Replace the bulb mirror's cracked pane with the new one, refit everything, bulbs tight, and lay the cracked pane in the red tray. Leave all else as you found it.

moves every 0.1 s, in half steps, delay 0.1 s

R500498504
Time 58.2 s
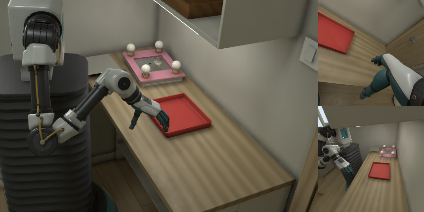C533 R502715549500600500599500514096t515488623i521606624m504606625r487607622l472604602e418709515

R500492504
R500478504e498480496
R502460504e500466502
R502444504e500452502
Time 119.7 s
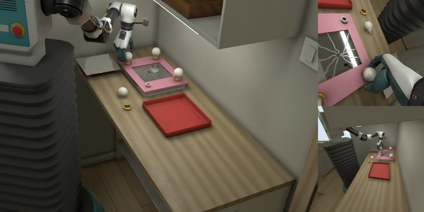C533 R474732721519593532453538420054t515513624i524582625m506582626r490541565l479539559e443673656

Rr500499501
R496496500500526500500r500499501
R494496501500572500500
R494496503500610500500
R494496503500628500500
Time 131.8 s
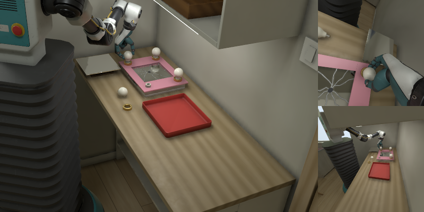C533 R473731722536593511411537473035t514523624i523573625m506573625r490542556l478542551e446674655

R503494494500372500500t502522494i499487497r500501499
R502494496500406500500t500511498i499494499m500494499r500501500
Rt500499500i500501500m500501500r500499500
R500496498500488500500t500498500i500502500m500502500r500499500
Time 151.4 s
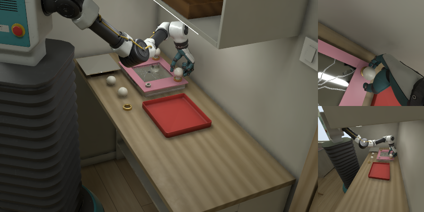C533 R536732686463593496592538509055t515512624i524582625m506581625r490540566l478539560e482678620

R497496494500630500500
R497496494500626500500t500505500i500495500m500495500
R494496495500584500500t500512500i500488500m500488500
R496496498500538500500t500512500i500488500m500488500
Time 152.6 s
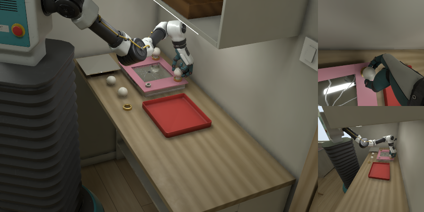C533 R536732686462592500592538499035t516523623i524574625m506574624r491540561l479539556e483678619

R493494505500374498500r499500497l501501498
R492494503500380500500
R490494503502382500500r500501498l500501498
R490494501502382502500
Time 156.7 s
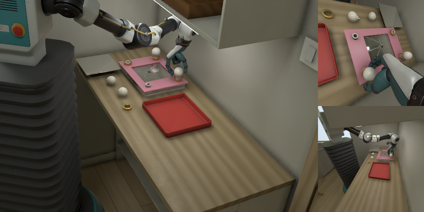C533 R536732686531593478424538554054t515512624i524581625m506582625r490540566l479539560e486668632

R500496502500618500500
R502496500502618500500
R502496500500616498500
R502496496500616498500
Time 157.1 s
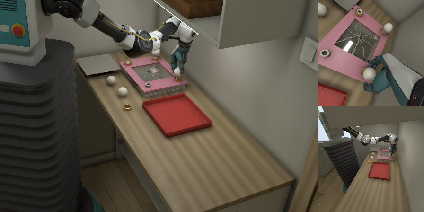C533 R537732686506593463484538591054t515512624i524581625m506582625r490540566l479539560e487672623

R500496498500618500500
R502496496502618500500
R502496496500618500500
R501498494500618500500
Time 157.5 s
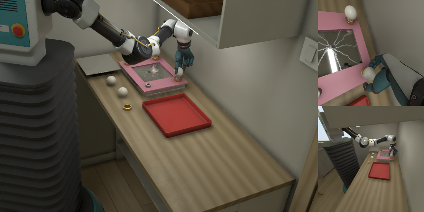C533 R536732686478593469553538576054t515512624i524581625m506582625r490540566l479539560e486676617

R500496496500620500500
R501496494500622498500
R499496494500628498500
R497498494500628500500
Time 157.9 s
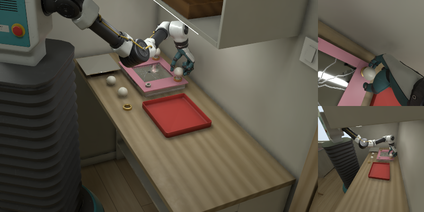C533 R536732686463593495592537513054t515512624i524581625m506582625r490540566l479539560e483678618

R497496494500630500500
R497496494500628500500
R497496494498616500500t500509500i500492500m500492500
R496496496500570500500t500512500i500488500m500488500
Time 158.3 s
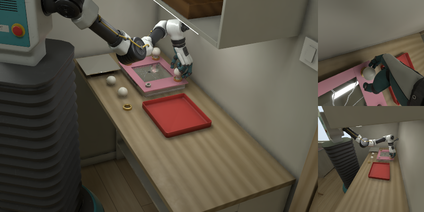C533 R536732686471593524571538441051t515514624i524580626m506580625r490540566l479539560e480677625

R496496498500528500500t500512500i500488500m500488500
Rt500501500i499499499m500500499
R496494502500484500500t501508498i499497499m500497498r500500498l500500498
R498494504500440500500t502519496i498492498m500493497r500500497l501500497
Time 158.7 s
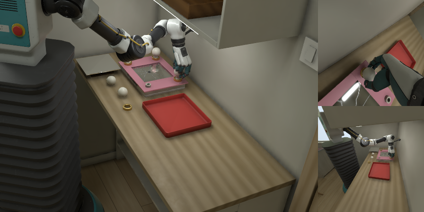C533 R536732686474593527565538434039t515521624i524575625m506575625r490540566l479539559e480677626

R500494504500398500500t502522494i499488497m499489496
R500494504500374500500t501522494i499484497m499486496r500500497l501501497
R500494504500372500500m500485496r500500497
R497494506502370500500m500486496l500500498
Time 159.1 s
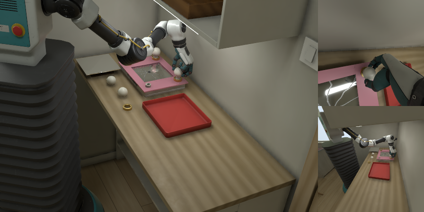C533 R536732686462593502592538495035t516524624i524574625m506574625r490540562l479540556e482678620

R495494506502370500500r500500497l500500498
R493494505502374500500t501523494l500500498
R492494503500380498500
R492494503500382500500m500487496r500501497l500501498
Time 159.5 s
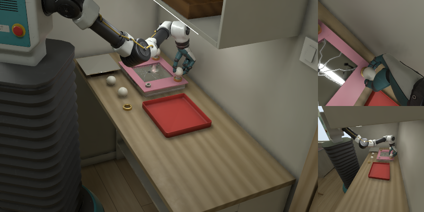C533 R536732686473593473566538565035t515523624i524574625m506574625r490540559l479540553e486676617

R490494501500384500500
R490494501502384500500
R490494499502382500500
R490494497500382502500t502523493r499501499l500501499
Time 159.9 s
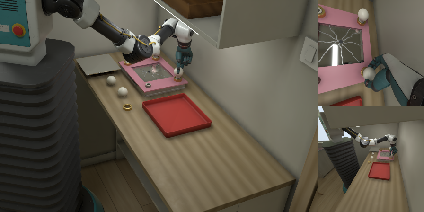C533 R536732686500593462501538593035t515523624i524573625m506574625r491541557l479541552e487673621

R490494495500382500500
R490494495500382500500
R491494493500382500500
R493494491500382502500
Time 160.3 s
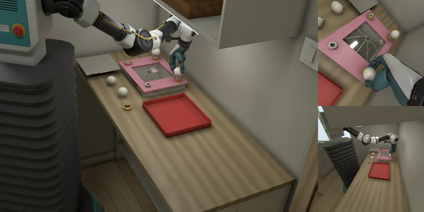C533 R536732686527592473436538566035t515523624i524573625m506573625r490542556l478542551e486669629

R495494491500380502500
R495494491500378502500
R497494490500374500500
R497494490500372500500
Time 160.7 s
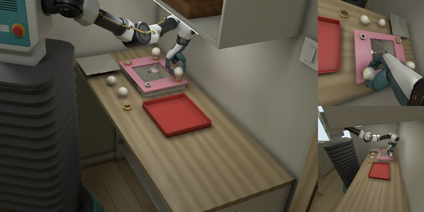C533 R536731686538593500407538499035t515523624i524573626m506573625r490542556l478542551e484666637

R499494490500372500500
R501494492500382500500t501517496i499490498m500491498r500501500
R499494494500424500500t500505499i500497499m500497499
Rt500499500i500501500m500501500r500499500
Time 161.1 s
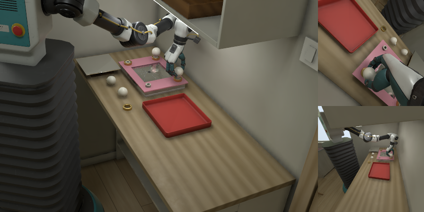C533 R536731686528593526432538437036t515522624i524573626m506574625r490542556l478542551e482668638

Rt500497500i500503500m500503500r500499500
Rt500494500i500505500m500505500
Rt500490500i499508500m500509500r500498503l500499501
Rt500492500i499506500m500506500r500499506l501498505
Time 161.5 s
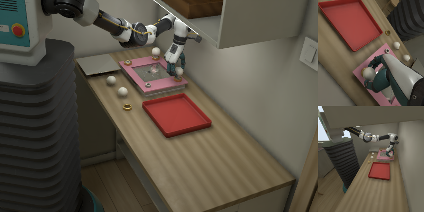C533 R536731686527593526434538436048t515516624i524579626m506579625r490541557l478542551e482668638

Rt500496500i499503500m500502500l500498504
R496496500500510500500r500500504l501499506
R496496502500552500500i500499500r500500502
R496496502500596500500r500500502l501500504
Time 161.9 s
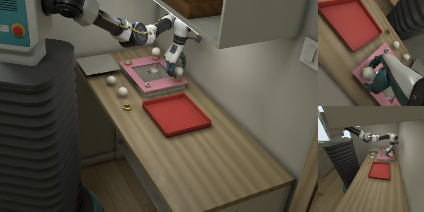C533 R536731687530593523427538443054t515512624i523582626m506582625r490540563l479539557e482667639

R496496502500624500500r500500502l500500502
R496496502500628500500r500500502
R498494504500626500500r500500502
R498494504500624500500
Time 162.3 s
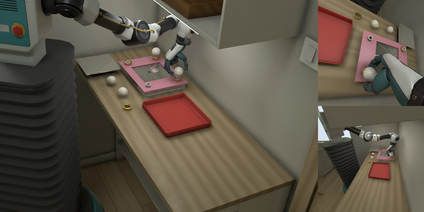C533 R536731687537593493409538516054t515512624i524581626m506581625r490540565l478539559e485665636

R500496502500622498500
R500496500500618498500
R500496500502618498500
R502494500502618500500
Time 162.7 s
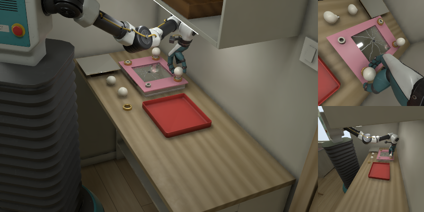C533 R537731686521592468448538577054t515512624i524581626m506581625r490540566l479539559e487670627

R502496500502616500500
R504496500500618500500
R502498498500616500500
R502496498500618500500
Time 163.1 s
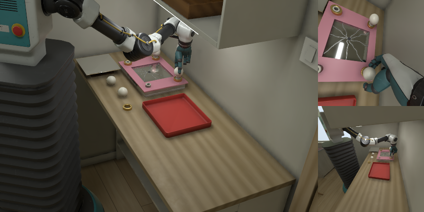C533 R536731686493593463517538591054t515512624i524581626m506581625r490540566l479539559e487673620

R500496496500616498500
R500496496500618498500
R501498494500620500500
R501496494500622500500
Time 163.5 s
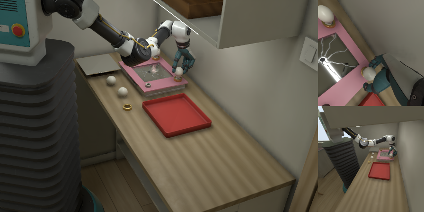C533 R536731686469593479577538552054t515512624i524581626m506581625r490540566l479539559e485677617

R499496492500624500500
R497496494500630500500
R497496494500630500500
R497496494498630500500
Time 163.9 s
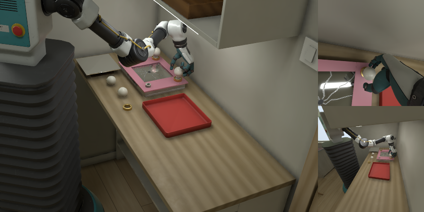C533 R536731686463592510590538477054t515512624i524581626m506581625r490540566l479539559e482678621

R497496494498620500500t500506500i500494500m500494500
R496496498498578498500t500512500i500488500m500488500
R496496498t500512500i500488500m500488500
R496496498500504500500t500501500i500499499m500499499
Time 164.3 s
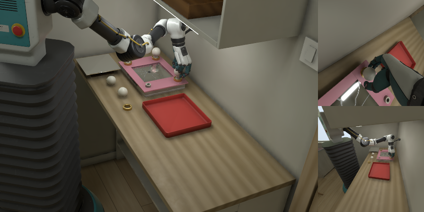C533 R536731686475593527564537432038t515521624i524574626m506574626r490540566l479539559e480677627

R496496500502490500500t501506499i499497499m500498498r500500498l500500499
R498496502502450500500t502516496i499493498m499493497r500500497l500500497
R500494504500406500500t502522494i499489497m499489496l501500497
R500494504500378500500t501520495i499488498r500500497
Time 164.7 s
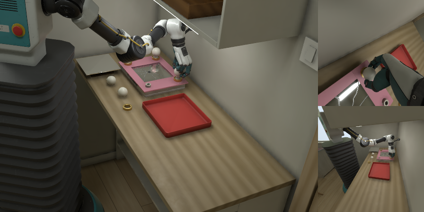C533 R536732686467593519580538453036t516523624i524574625m506574625r490540563l478540557e481678624

R499494506500370500500t501522494i499485497m500486496r500500497l501501498
R497494506502372500500l501500498
R495494506502372500500r500500497l500500498
R493494505500374500500t501522494l500500498
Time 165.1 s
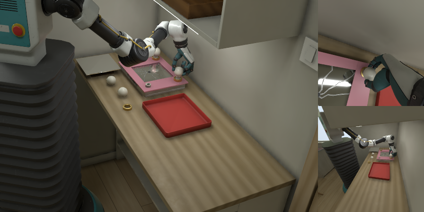C533 R536731686464592488587538531035t515523624i524573625m506573625r490540560l479540555e484677618

R494494503500376500500
R492494503500378500500r500501498l500501498
R490494501502382500500
R490494499502382500500
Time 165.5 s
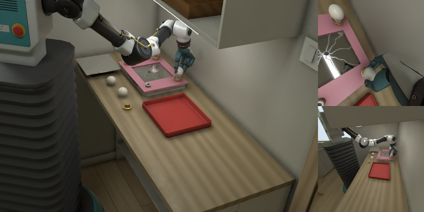C533 R536731686485592465538538584035t515523624i524573625m506573625r490541558l479541552e487675619

R490494499502382500500r500501498l500501499
R490494497500382500500
R490494497500382500500
R490494495500382502500m500488497r499502499l500500499
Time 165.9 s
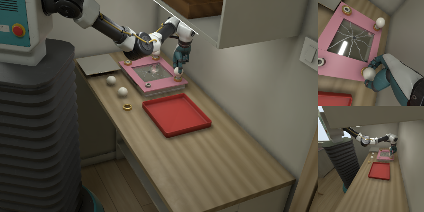C533 R536731686514592465467538586035t515522624i524573625m506573625r490541556l478542551e487671625

R493494493500382502500
R493494493500382500500
R495494491502378500500
R495494491502378500500
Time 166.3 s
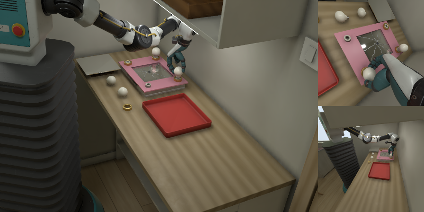C533 R536731686534593484416538538035t515522624i524573625m506573625r490543556l478542551e486667633

R497494490500374502500
R497494490500374500500
R499494490500370500500
R501494492500378500500t500517496i498490498m500491497
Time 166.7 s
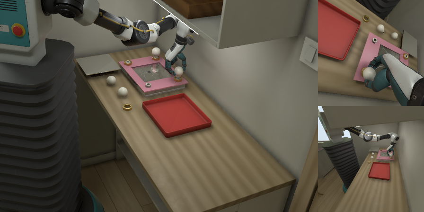C533 R536731686534593516415538463035t515522624i524573625m506573625r490543556l478542551e483666638

R501494494498418500500t500506499i499497499m500497499
Rt500499500i500501500m500501500
R498494498500496500500t500497500i501503500m500503500
Rt500495500i501504500m500505500
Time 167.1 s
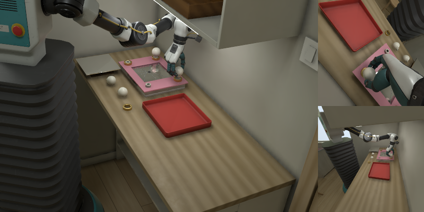C533 R536731686527593526434537435039t515521624i524575625m506575625r490543556l478542551e482667638

Rt500490500i500508500m500508500r500498504l501499504
Rt500492500r500499504l500499503
Rt500495500i499503500m500503500r500498507l501498506
Rt500499500r500500504l500499503
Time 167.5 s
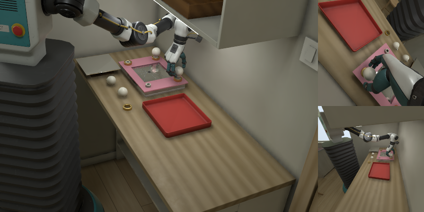C533 R537731686527593526433537436055t515512624i524583625m506582625r490541560l478540554e482667638

R494496497500508500500m500499500r500500504l500500503
R494496499500548500500r500500502l500500502
R494496501500592498500r500500502
R496494504500622498500r500500502
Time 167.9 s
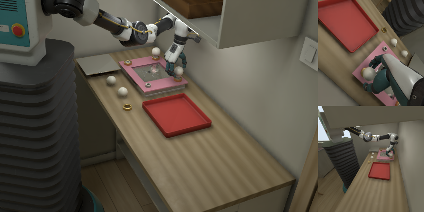C533 R536731686533593517418537457055t515512624i524582625m506582625r490541564l478540558e482666639

R496496504500628500500l501500501
R498496504500626500500r500499501l501500501
R498496502500624500500
R498494502500620498500
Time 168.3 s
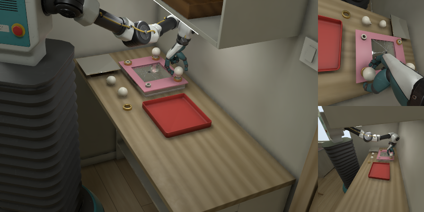C533 R537731687535593486413538533054t515512624i524582625m506582625r490540566l479539559e485666635

R500494502502618498500
R500496502502618500500
R502496500502618500500
R502496500500618500500
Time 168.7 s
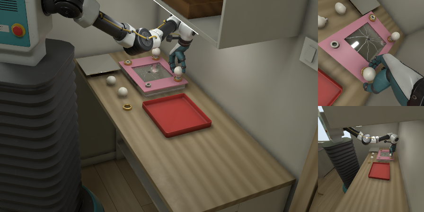C533 R536731686515593466462538585054t515512624i524582625m506582625r490540566l479539559e487671625

R502496498500618498500
R502496498500616500500
R502496496500618500500
R502496496500620500500
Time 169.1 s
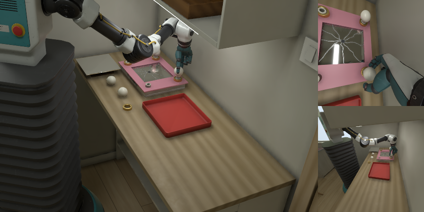C533 R536731686487592464532538587054t515512624i524582625m506582625r490540566l479539559e487674619

R500498496500622498500
R500498496500622498500
R501496494500624498500
R501496494500628500500
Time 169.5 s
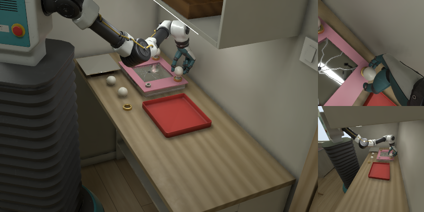C533 R536731686466593485585538536054t515512624i524582625m506582625r490540566l479539559e484677618

R499496494500630500500
R497496494500628500500
R495496493500628498500
R495496493500620498500t500506500i500494500m500494500
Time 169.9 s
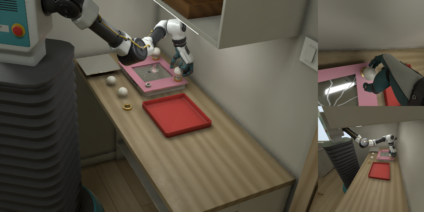C533 R536731686466593517583538459054t515512624i524582625m506582625r490540566l479539559e481678623

R494496495500582500500t500512500i500488500m500488500
Rt500512500i500488500m500488500
R498496498t500501500i500500499m500500499
R498494500500490500500t501505499i499499499m500498498r500500499l500500499
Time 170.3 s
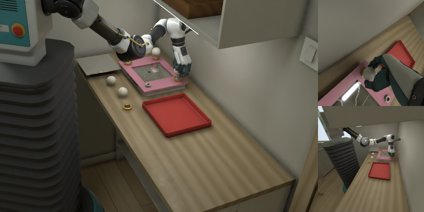C533 R536731686474593527563537432038t515520624i524574626m506574626r490540566l479539559e480677626

R498494502500452500500t502515496i499494498m500494497r500500497l500500497
R500494504500410500500t502522494i499489498m500490496
R502494504500382500500t501519495m500490497r500500497l501501497
R499494506502376500500t501521495i499485498m500486497r500500497l501501498
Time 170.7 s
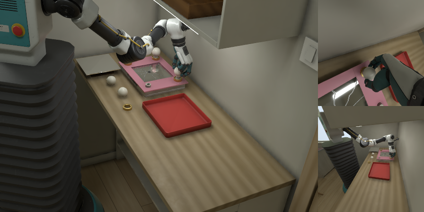C533 R536731686464593512587538469036t516524623i524575625m506574624r490540563l478540556e482678622

R497494506502376500500l501501498
R497494506502378500500t501518496i499487498m500487497r500500497l500500498
R493496505500376500500t501517496i499489498m500490497l500500498
R494496503500384500500t501521495i499489498m499489497r500501497l500500498
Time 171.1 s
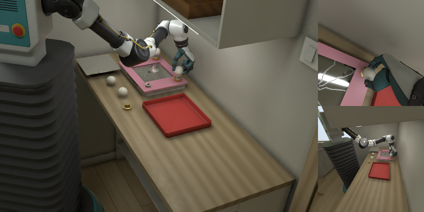C533 R536731686467593482581538544035t515522624i524573625m506572625r490540559l479540553e485677618

R494492501500422500500t502524493i498488497l500501498
R494488499r500501498
R496488498t502520495i499489498m500490497r500501498l500501499
Rt501516497i499492499m500492498l500501499
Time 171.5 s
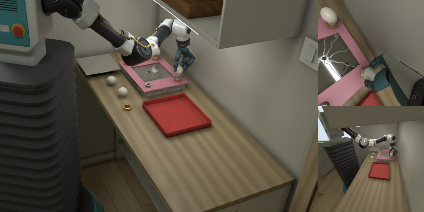C533 R536729686475593472562538569035t515522624i523573625m506572625r490541557l478541552e486676617

Rr500501499
Rt501516496r500502499
hold
hold
